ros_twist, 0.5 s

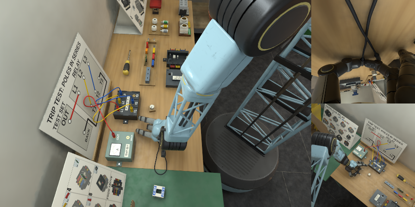R 533 -349 10, -30 -46 -84, 64 -75 18, 5, tips 0 -17 158, 30 105 171, 0 12 160, -30 104 171. Camera 845 -87 872, -38 -37 -85, -70 71 1

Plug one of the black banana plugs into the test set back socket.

twist: {linear: {x: 0.001, y: 0.000, z: 0.041}, angular: {x: 0.00, y: 0.00, z: 0.00}}
gripper: {position: 0.000}
thumb: {thumb_x: 0.000, thumb_y: 0.012, thumb_z: -0.008}
index: {index_x: 0.000, index_y: -0.006, index_z: 0.003}
middle: {middle_x: 0.000, middle_y: -0.014, middle_z: -0.011}
ring: {ring_x: 0.000, ring_y: -0.015, ring_z: 0.008}
